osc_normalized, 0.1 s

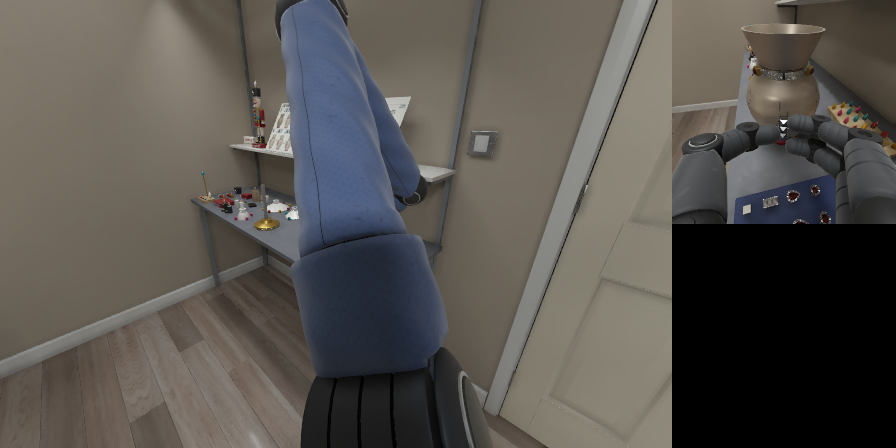R 349 -959 929, 70 -57 -42, -65 -76 -5, 6, tips 0 -16 159, 15 13 160, -15 13 160. Base. Head -72 22. Camera 81 -97 1284, 28 -88 -39, -95 -31 0

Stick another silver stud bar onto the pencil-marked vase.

[0.007, -0.007, 0.005, -0.013, 0.002, 0.007, 1.00, 0.000, 0.000, 0.000, 0.000, 0.000, 0.000, 0.000, 0.000, 0.000, 0.000, 0.000, 0.000, 0.000, 0.000]
